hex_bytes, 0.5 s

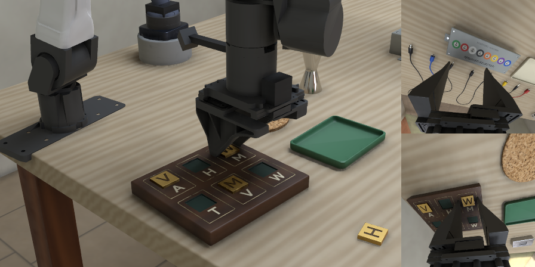R 20 360 657, 0 100 -1, 74 1 67, 37. L 417 262 1049, -1 100 -1, 58 1 82, 75. Camera 390, -2 47 88, 100 3 0

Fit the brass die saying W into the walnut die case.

8028048017FA8087FDB61800800800800800800000
